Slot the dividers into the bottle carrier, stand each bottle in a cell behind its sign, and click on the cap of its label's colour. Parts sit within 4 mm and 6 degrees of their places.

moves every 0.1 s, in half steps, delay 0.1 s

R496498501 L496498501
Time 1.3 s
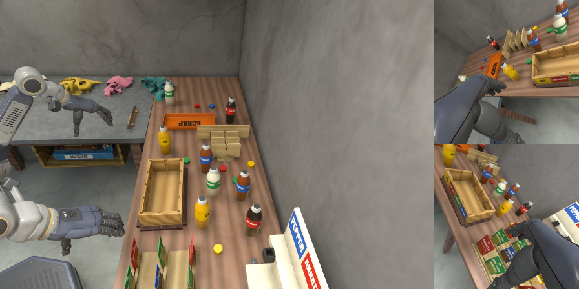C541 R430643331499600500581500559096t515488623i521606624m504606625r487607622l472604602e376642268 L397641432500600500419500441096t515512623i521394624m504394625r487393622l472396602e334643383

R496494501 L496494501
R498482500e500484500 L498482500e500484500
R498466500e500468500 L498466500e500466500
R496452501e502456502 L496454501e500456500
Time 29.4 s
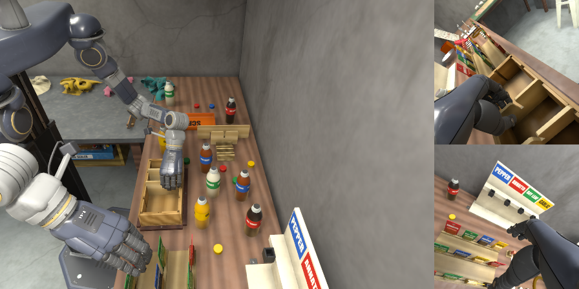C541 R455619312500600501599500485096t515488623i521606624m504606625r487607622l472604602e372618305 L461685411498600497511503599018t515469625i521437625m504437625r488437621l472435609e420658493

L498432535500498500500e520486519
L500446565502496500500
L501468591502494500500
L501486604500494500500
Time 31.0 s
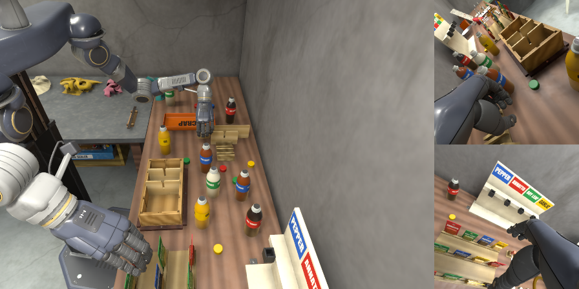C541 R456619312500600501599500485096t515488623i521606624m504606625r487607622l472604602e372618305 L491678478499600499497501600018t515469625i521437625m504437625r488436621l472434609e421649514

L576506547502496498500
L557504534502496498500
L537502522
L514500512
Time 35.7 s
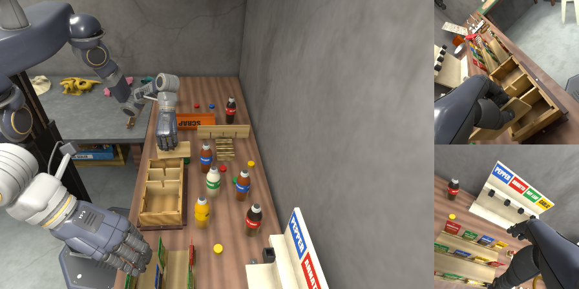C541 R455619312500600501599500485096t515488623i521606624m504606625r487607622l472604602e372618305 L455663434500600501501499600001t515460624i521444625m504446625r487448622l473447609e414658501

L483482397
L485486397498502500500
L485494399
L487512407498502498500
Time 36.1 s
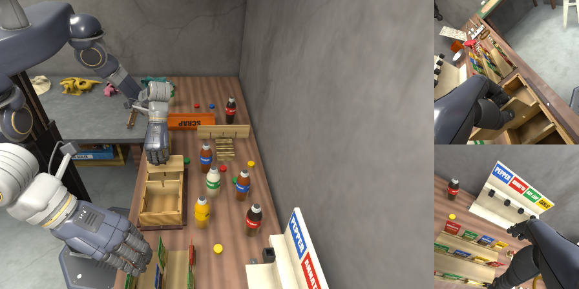C541 R456619312500600501599500485096t515488623i521606624m504606625r487607622l472604602e372618305 L451660412499600501503499600001t515460624i521444625m504446625r487448622l473447609e429653494

L489530421
L493536452
L499534482t499488496
L500522498
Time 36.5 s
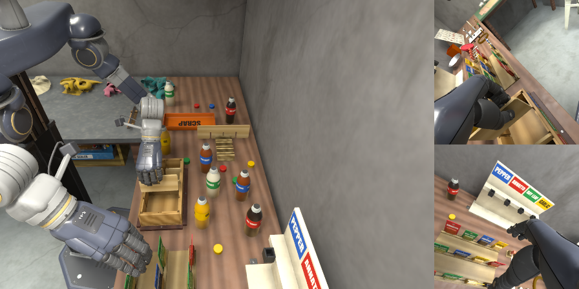C541 R455619312500600501599500485096t515488623i521606624m504606625r487607622l472604602e372618305 L448665394500600500504500600001t515460624i521444625m504446625r487448622l473447609e435652485

hold
L500500502
hold
hold
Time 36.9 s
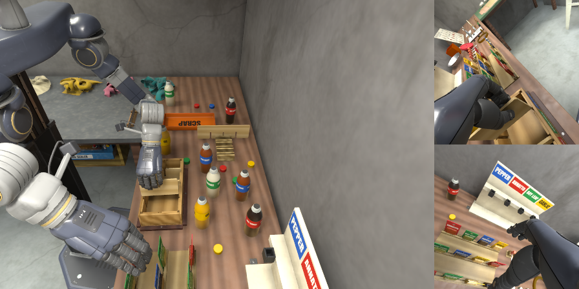C541 R455619312500600501599500485096t515488623i521606624m504606625r487607622l472604602e372618305 L448668394500600500504500600001t515460625i521444625m504446625r487448622l473447609e433653485

hold
L501498504
L501496504
hold
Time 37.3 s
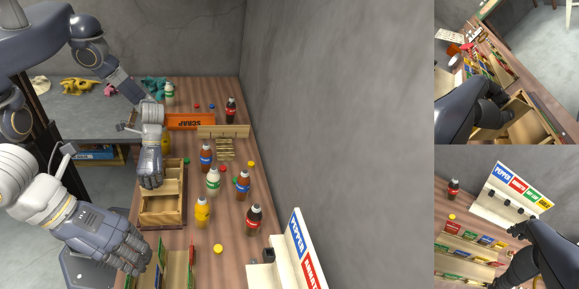C541 R455619312500600501599500485096t515488623i521606624m504606625r487607622l472604602e372618305 L448668394500600500504500600001t515460625i521444625m504446625r487448622l473447609e433653485

hold
hold
L499506504500504498500
L499512504500506498500
L499516504500506498500e499500506
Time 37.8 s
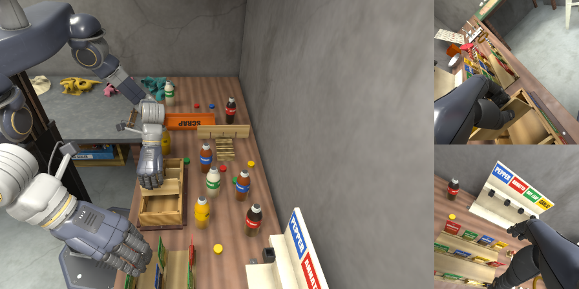C541 R455619312500600501599500485096t515488623i521606624m504606625r487607622l472604602e372618305 L448668394500600500505500600001t515460625i521444625m504445625r487448622l473447609e433653485

L498520502
L498522502500502500500
L496524503500502500500
L498532502
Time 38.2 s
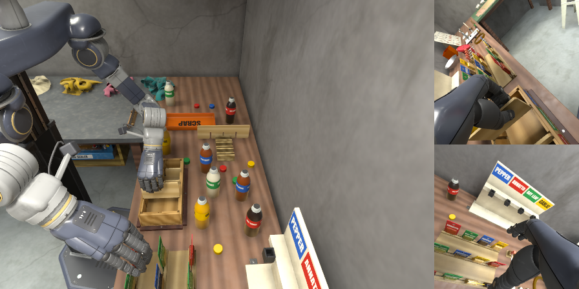C541 R455619312500600501599500485096t515488623i521606624m504606625r487607622l472604602e372618305 L448673394501600500508500600001t515460625i521444625m504445625r487448622l473447609e431654487

L498542502
L498548502
L498546502
L498536502
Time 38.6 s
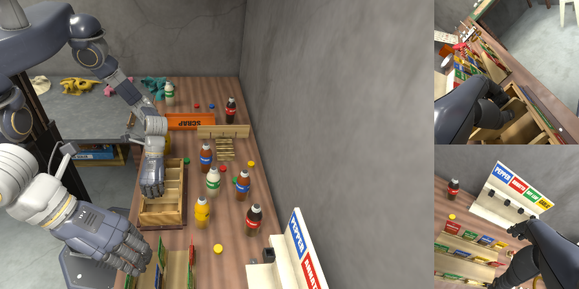C541 R455619312500600501599500485096t515488623i521606624m504606625r487607622l472604602e372618305 L448682394501600500509500600001t515460625i521444625m504445625r487448622l473447609e426656487

L498526502
L498514502
hold
hold
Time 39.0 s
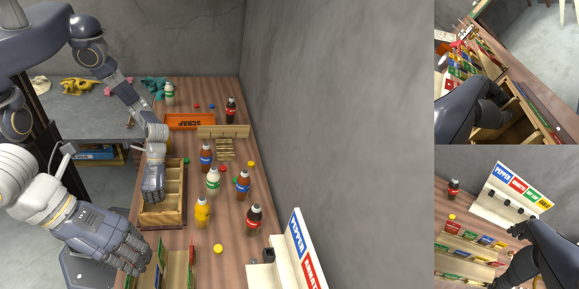C541 R455619312500600501599500485096t515488623i521606624m504606625r487607622l472604602e372618305 L449688394501600500509500600000t515460625i521444625m504446625r487448622l473447609e423658488

L498502502t499494498i500503499m500501499r500501499
Lt501500500i500501500m500501500r500501500
Lt500502500i500499500m500498500r500498500l500498500
Lt500503500i500497500m500497500r500497500l500497500
Lt500503500i500496500m500495500r500495500l500495500
Lt500507500i500492500m500493500r500490500l500491500
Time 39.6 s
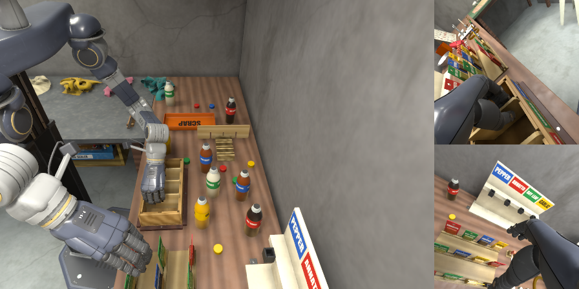C541 R455619312500600501599500485096t515488623i521606624m504606625r487607622l472604602e372618305 L448688394501600500509500600005t515463625i521442626m504444625r487446622l473445609e423658488

Li500496500r500491500l499491500
Ll500494500
L498496502l500497500
L498484502
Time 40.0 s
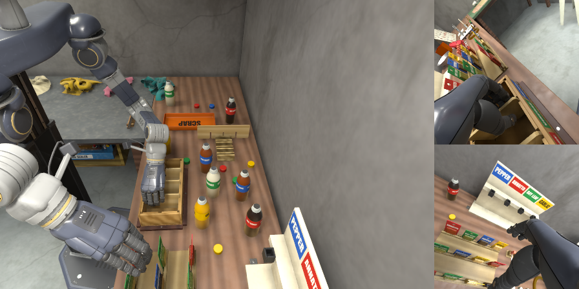C541 R455619312500600501599500485096t515488623i521606624m504606625r487607622l472604602e372618305 L448688394501600500509500600017t515469625i521437626m504437625r487436622l472435609e423658488

L499466504
L502450522
L508442545500498498500
L516454572e484500534
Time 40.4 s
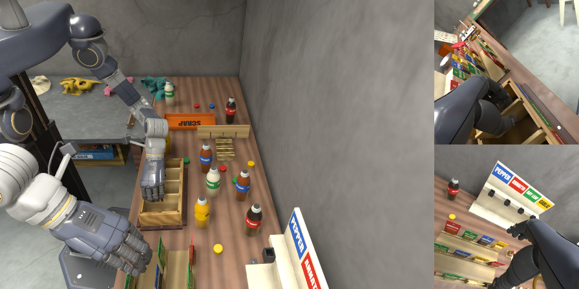C541 R455619312500600501599500485096t515488623i521606624m504606625r487607622l472604602e372618305 L449681396501600500509500600018t515470625i521437626m504437625r487436622l473434609e425657488

L518474594500496498500e463508540
L519488604
L519496604502498498500
L521500604502498498500
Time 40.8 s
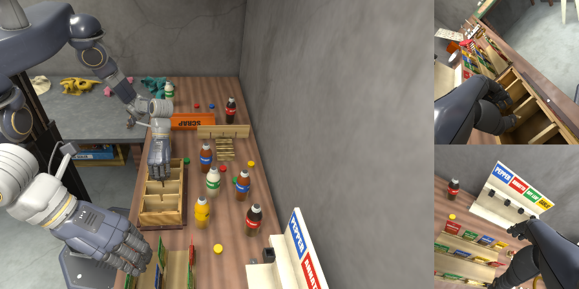C541 R455619312500600501599500485096t515488623i521606624m504606625r487607622l472604602e372618305 L453675414503600499506501600018t515470625i521437626m504437625r487436622l473434609e417659496

L521500604502498498500
L523500603502496498500
L528500605502496498500
L536502603502498498500
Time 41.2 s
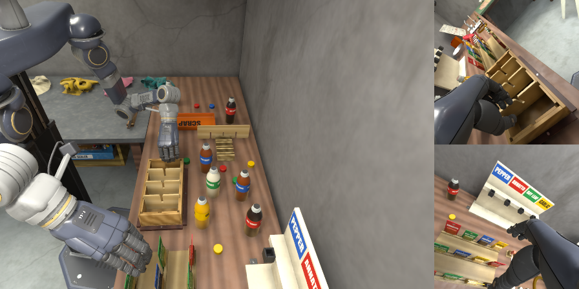C541 R455619312500600501599500485096t515488623i521606624m504606625r487607622l472604602e372618305 L459674437505600499503501600018t515470625i521437626m504437625r487436622l473434609e405661498

L543502598502498498500e507486537
L550500592502498498500e519480545
L557500589502496498500e527476548
L564500582499496496500
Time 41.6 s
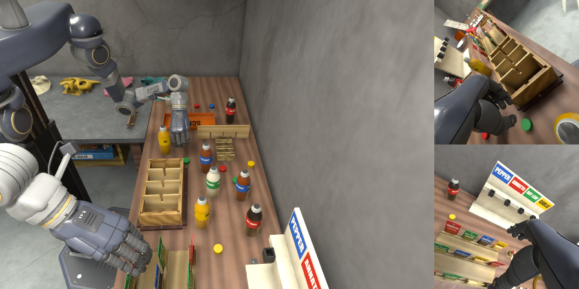C541 R455619312500600501599500485096t515488623i521606624m504606625r487607622l472604602e372618305 L468674458507600500502500600018t515470625i521437626m504437625r487436622l473434609e405659505

L571500576499496496500
L576500569
L581500564502498498500
L585498562501496496500
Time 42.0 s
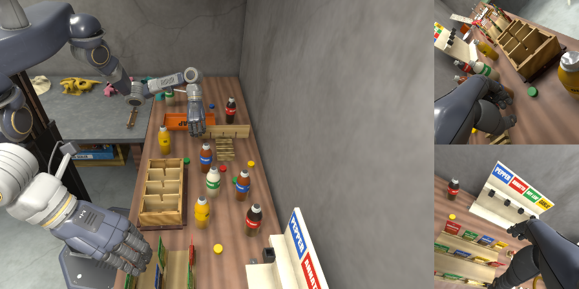C541 R455619312500600501599500485096t515488623i521606624m504606625r487607622l472604602e372618305 L484675475509600500499500600018t515470625i521437626m504437625r487436622l473434609e414652514

L585498562501496496500
L582500560501496496500
L582502560499496496500
L578506557499498496500
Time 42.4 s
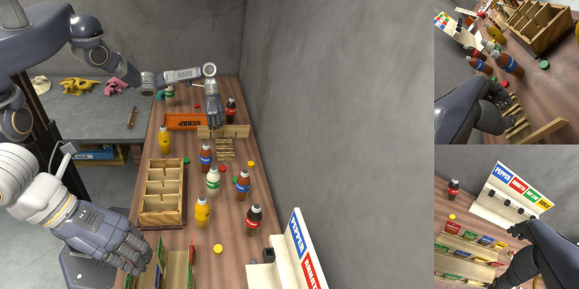C541 R456619312500600501599500485096t515488623i521606624m504606625r487607622l472604602e372618305 L503675488511599501496500600018t515470625i521437626m504437625r487436622l473434609e427642519

L570510550501498496500
L550516538
L529516523502498498500
L510510512500498498500
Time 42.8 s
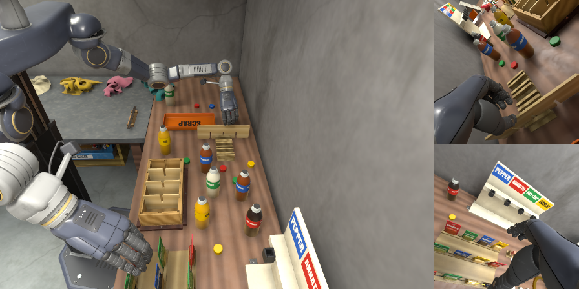C541 R456619312500600501599500485096t515488623i521606624m504606625r487607622l472604602e372618305 L519677499513599501495500600018t515470625i521437626m504437625r487436622l473434609e440632519

hold
hold
hold
hold
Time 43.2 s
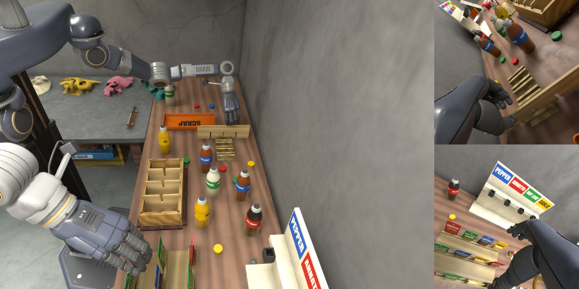C541 R455619312500600501599500485096t515488623i521606624m504606625r487607622l472604602e372618305 L521678500514599500494500600018t515470625i521437626m504437625r487436622l473434609e441631518

hold
L498500498
hold
L496500499
hold
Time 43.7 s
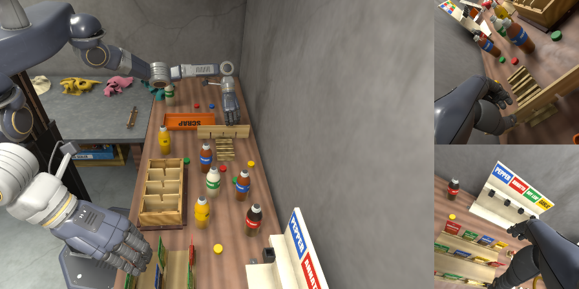C541 R455619312500600501599500485096t515488623i521606624m504606625r487607622l472604602e372618305 L521678500514599501494500600018t515470625i521437626m504437625r487436622l473434609e441631518

hold
hold
L498508500
L498518500
L498526500
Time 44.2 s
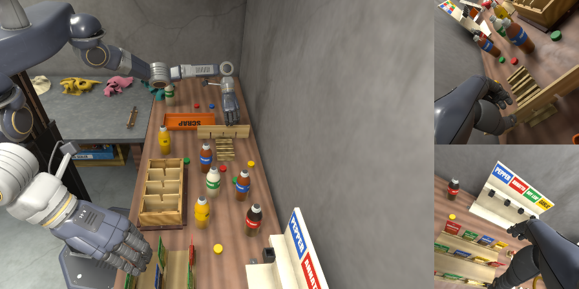C541 R455619312500600501599500485096t515488623i521606624m504606625r487607622l472604602e372618305 L520679500514599501494500600018t515470625i521437626m504437625r487436622l473434609e440631518

L498530500t500494500i500505500m500504500r500504500l500504500
L498526500i500506500m500505500r500505500e502500498
L498520500t500494500i500506500m500505500r500505500l500504500e502498500
Lt500494500i500506500m500505500r500505500l500504500
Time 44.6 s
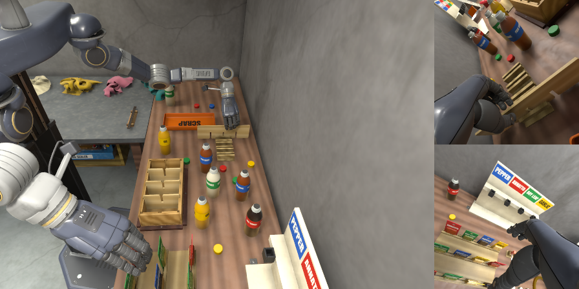C541 R456619312500600501599500485096t515488623i521606624m504606625r487607622l472604602e372618305 L520686500513599500494500600010t515465625i521441626m504440625r487439622l473437609e441632517

L498502500t500495500i500506500m500505500r500505500l500504500
Lm500505500r500505500l500504500
Lt500495499i499503499m501501500r500508500l500507500
Lt500490497i499504498m501500499l500507500
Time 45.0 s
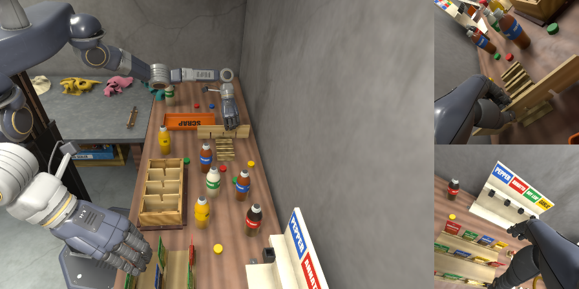C541 R455619312500600501599500485096t515488623i521606624m504606625r487607622l472604602e372618305 L521687500514599500494500600002t515463626i522446626m503445626r487445622l472442609e441632517

Lt501485494i499506497m500501498r501502499
Lt501483494i500507497m500502498r501504498
Lt501485495r501504498
L498496500t501486495r501503498
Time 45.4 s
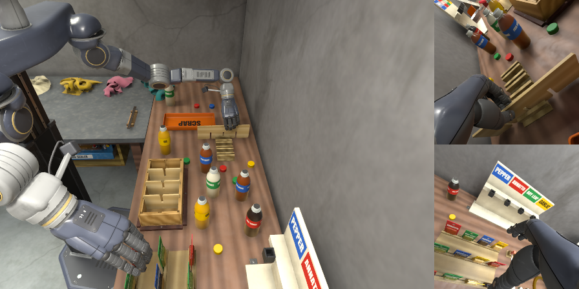C541 R456619312500600501599500485096t515488623i521606624m504606625r487607622l472604602e372618305 L521687500514599501494500600001t515461625i521446626m504445625r487447623l472449609e441632517

L498484500
L498468498m500502500
L495452497500494500500
L490438492500486500500
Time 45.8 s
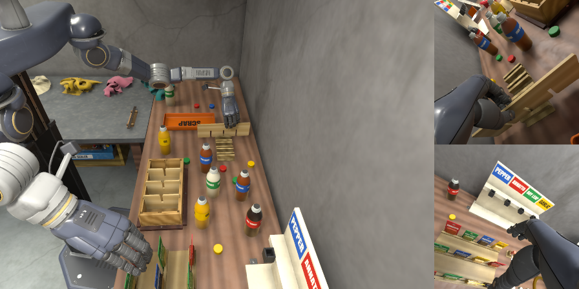C541 R456619312500600501599500485096t515488623i521606624m504606625r487607622l472604602e372618305 L521682499514599501494500600001t515461625i522446626m504445625r488447622l472449609e440632518

L477434474498476502500m500502499r500502499
L463438452498468502500
L451452436498464502500e449544499
L444466427498464502500e448546491
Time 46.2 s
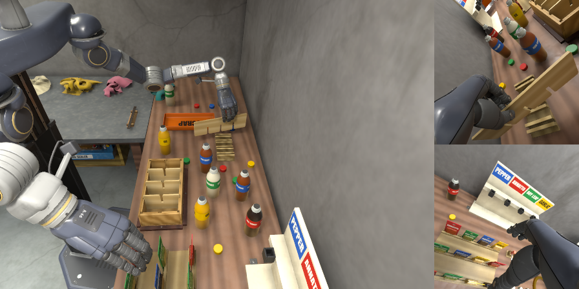C541 R455619312500600501599500485096t515488623i521606624m504606625r487607622l472604602e372618305 L515669492512599503474500597000t516461625i522445626m504446625r487447622l472449609e433637520

L441478424498464502500e452548481
L441486422498464502500e456546472
L441490422498464502500
L441490422498464502500
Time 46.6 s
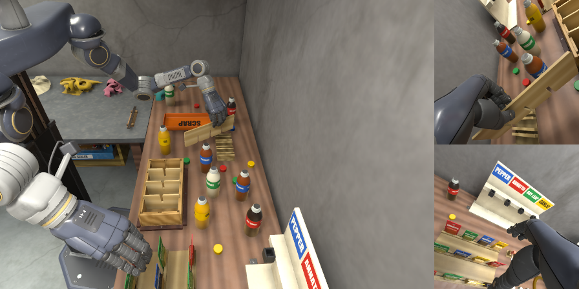C541 R455619312500600501599500485096t515488623i521606624m504606625r487607622l472604602e372618305 L502665475510599505449500586000t516461625i522445626m504446625r487447622l472449609e422648516

L441490422498464502500
L441492422500464502500
L441492422500464502500
L441492422500464500500
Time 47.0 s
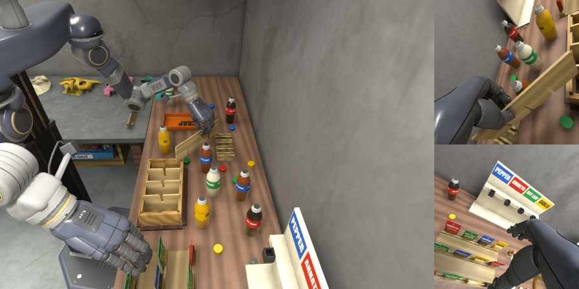C541 R455619312500600501599500485096t515488623i521606624m504606625r487607622l472604602e372618305 L489663458507599508427500569000t516461625i522445626m504446625r487447622l472449609e415656507

L441492424500464500500
L441492425502464500500
L441494425502464500500e531498468
L441494424502464500500e546492465
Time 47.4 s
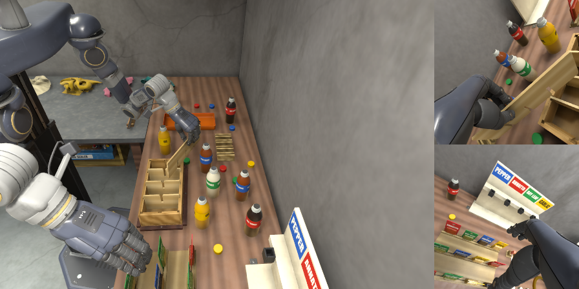C541 R455619312500600501599500485096t515488623i521606624m504606625r487607622l472604602e372618305 L476662441505599510411499546000t516461625i522445626m504446625r487447622l472449609e414659497

L441494425502464500500e558486453
L444494429500464500500e560484442
L460496447500474500500
L473498466500484500500
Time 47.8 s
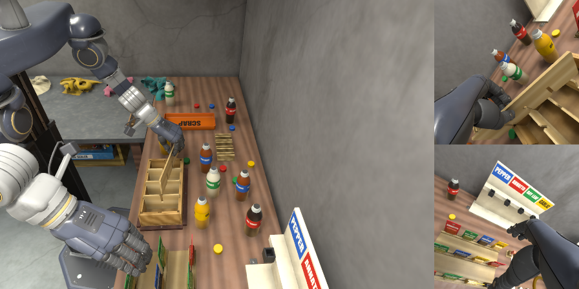C541 R455619312500600501599500485096t515488623i521606624m504606625r487607622l472604602e372618305 L464661425502599512402500522000t516461625i522445626m504446625r487447622l472449609e425657487

L480500477500488500500e501502463
L481498477498490500500e479512451
L483496473498490498500e447522437
L480504477502490500500e431524438
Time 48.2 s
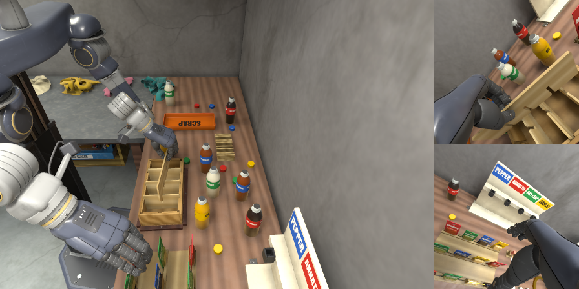C541 R456619312500600501599500485096t515488623i521606624m504606625r487607622l472604602e372618305 L460660419501599512401500513000t516461625i522445626m504446625r487447622l472449609e426657478

L476512482504488501500e445516453
L483512485502490500500e466508470
L493506493e483504485
hold
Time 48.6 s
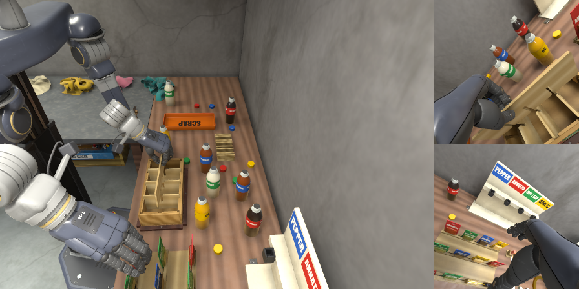C541 R455619312500600501599500485096t515488623i521606624m504606625r487607622l472604602e372618305 L456663414500599514400499505000t516461625i522445626m504446625r487447622l472449609e414661467

L498498502
hold
L496500503498498498500
L495506505497496496500
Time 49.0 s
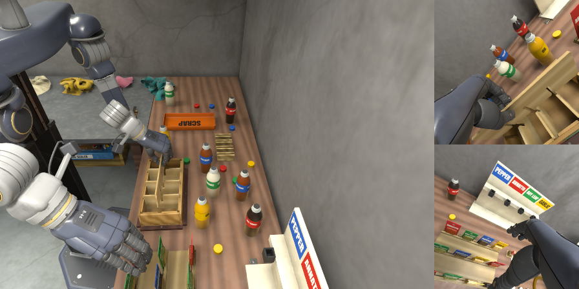C541 R456619312500600501599500485096t515488623i521606624m504606625r487607622l472604602e372618305 L456663414500599514400500505000t516461625i522445626m504446625r487447622l472449609e413661467

L495512505497496496500
L497518505497498496500
L499522504
L498524502
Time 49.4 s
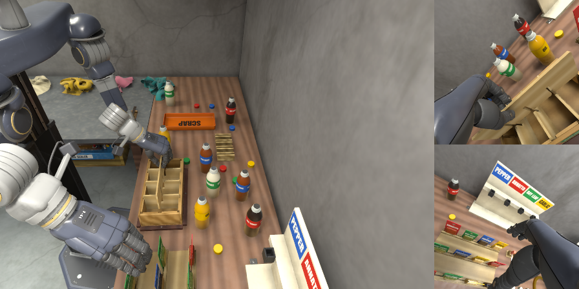C541 R455619312500600501599500485096t515488623i521606624m504606625r487607622l472604602e372618305 L456666415502599512400502503000t516461625i522445626m504446625r487447622l472449609e410662469

L498524502498500500500
L498524502t499487495
L498528502
L498534502
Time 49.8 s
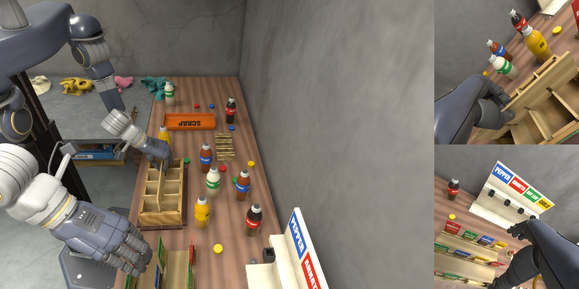C541 R455619312500600501599500485096t515488623i521606624m504606625r487607622l472604602e372618305 L456672415502599511400502503000t515461625i522445626m504446625r487447622l472449609e407663472

L498542502
L498548502
L498546502
L498536502
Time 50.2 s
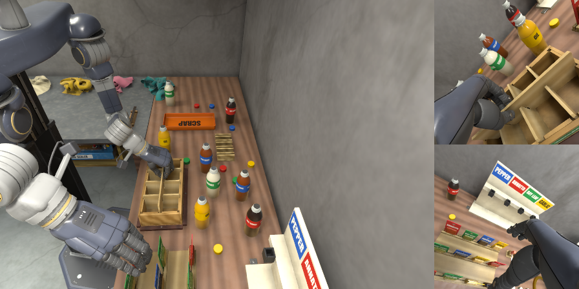C541 R455619312500600501599500485096t515488623i521606624m504606625r487607622l472604602e372618305 L456682415502599511400502503000t515461625i522445626m504446625r487447622l472449609e402664476

L498524502
hold
hold
hold
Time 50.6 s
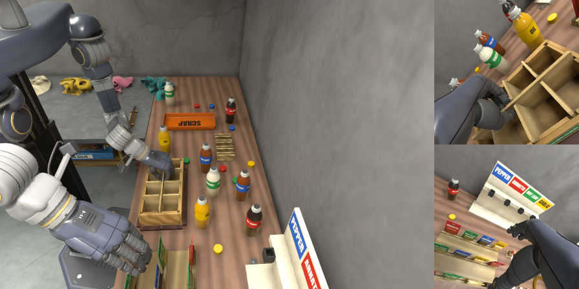C541 R455619312500600501599500485096t515488623i521606624m504606625r487607622l472604602e372618305 L456686415503599512400502503000t515461625i522445626m504446625r487447622l472450609e399665477

L498504502t500492497i499505498r500501500
Lt500499500i500501500m500501500r500501500
Lt500501500i500499500m500499500r500499500l500498500
Lt500502500i500497500m500497500r500497500
L496504501t500503500i500496500m500496500r500495500l500497500
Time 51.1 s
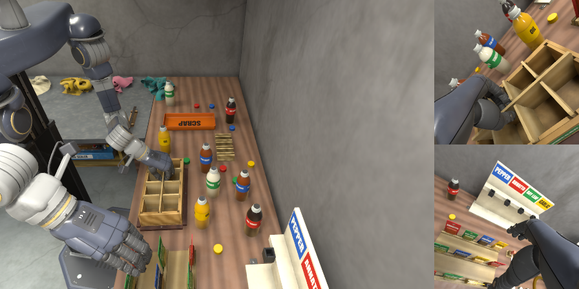C541 R455619312500600501599500485096t515488623i521606624m504606625r487607622l472604602e372618305 L456686415503599512400502503003t516463625i522444626m504445625r487447622l473450608e399665477

Lt500505500i500493500m500493500r500492500l499492501
Lt500506499m500494500r500492500l499486501
Li500495499l500486501
Lt500502500i499497499l500488501
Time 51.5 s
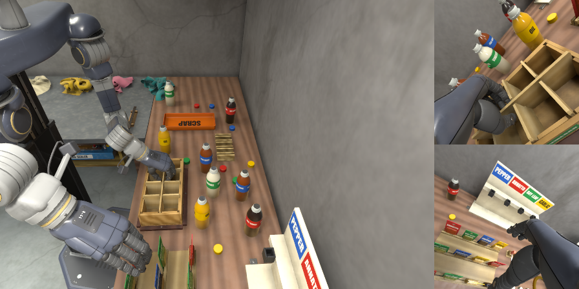C541 R455619312500600501599500485096t515488623i521606624m504606625r487607622l472604602e372618305 L455686415503599512400502502015t515468624i521438626m504438625r487438622l472441608e399665477

Ll501488500
Ll502490500
hold
L498492502i500501501l501495500
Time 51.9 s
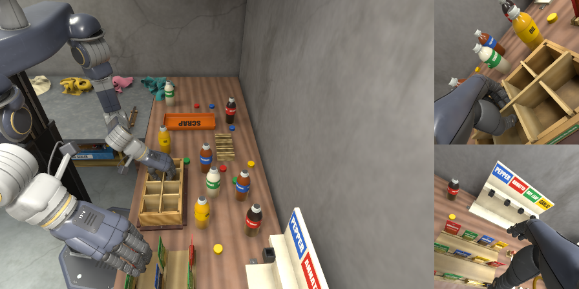C541 R455619312500600501599500485096t515488623i521606624m504606625r487607622l472604602e372618305 L456686415503599512400503502018t515470625i521435625m504437625r487436622l473430608e399665477

L498476502l500496501
L500452502l498500501
L498430502l499507501
L496430503l500508500
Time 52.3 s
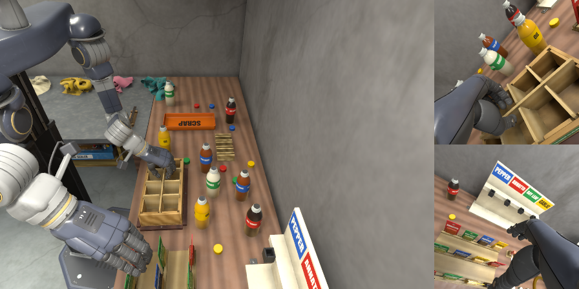C541 R456619312500600501599500485096t515488623i521606624m504606625r487607622l472604602e372618305 L456679415502599511400502502018t515470625i521436626m504437625r487436622l472427609e401664476

L498446502
L498468502
hold
L498498502
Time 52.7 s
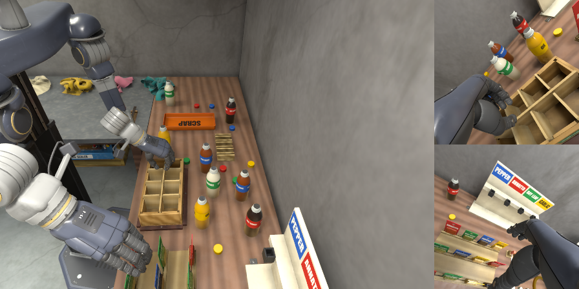C541 R455619312500600501599500485096t515488623i521606624m504606625r487607622l472604602e372618305 L456669415502599511400502503018t515470625i521436626m504437625r487436622l473434609e408663471

hold
hold
hold
hold
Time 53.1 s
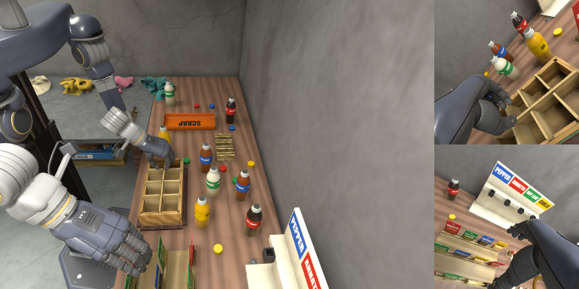C541 R455619312500600501599500485096t515488623i521606624m504606625r487607622l472604602e372618305 L456669415502599511400502503018t515470625i521436626m504437625r487436622l473434609e408663471

hold
L499500504
hold
hold
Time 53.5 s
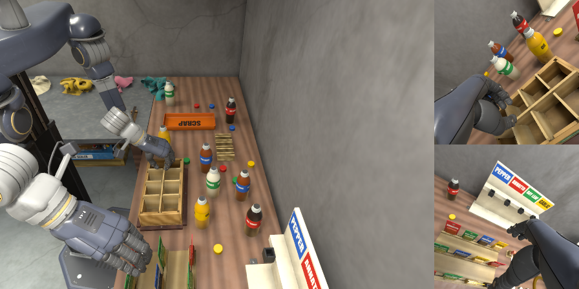C541 R455619312500600501599500485096t515488623i521606624m504606625r487607622l472604602e372618305 L456669415502599511400502503018t515470625i521436626m504437625r487436622l473434609e408663471

hold
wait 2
Lt499502500i501497500m500499500
Lt499513502i501485502m500490502r501507496l501503499
Lt499528502i502474502m501476503r502521480l504516492
